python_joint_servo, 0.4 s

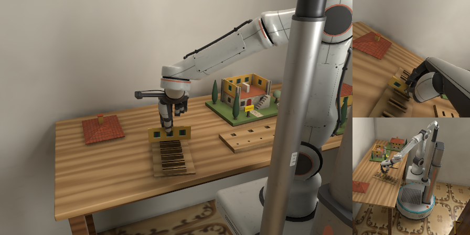R joints -50 -9 130 -67 59 79, 445 255 93, 9 -2 -100, 97 -23 9, 0, tips 21 55 176, 34 76 178, 9 77 177, -14 58 85, -30 58 77. Torso joints 374. Base. Camera -460 531 621, 84 -29 -46, -34 -94 -3
arm.servo_j([-0.868, -0.161, 2.274, -1.171, 1.024, 1.378])
arm.gripper.move(0.000)
arm.move_thumb(0.021, 0.055, 0.176)
arm.move_index(0.034, 0.076, 0.178)
arm.move_middle(0.009, 0.077, 0.177)
arm.move_ring(-0.014, 0.058, 0.085)
arm.move_little(-0.030, 0.058, 0.077)
torso.move(0.374)
base.move(0.000, 0.000, 0.000)

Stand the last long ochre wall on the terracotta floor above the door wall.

arm.servo_j([-0.720, -0.207, 2.159, -1.052, 1.013, 1.080])
arm.move_thumb(0.023, 0.069, 0.172)
arm.move_index(0.032, 0.069, 0.176)
arm.move_middle(0.008, 0.071, 0.175)
arm.move_ring(-0.014, 0.059, 0.080)
arm.move_little(-0.030, 0.058, 0.074)
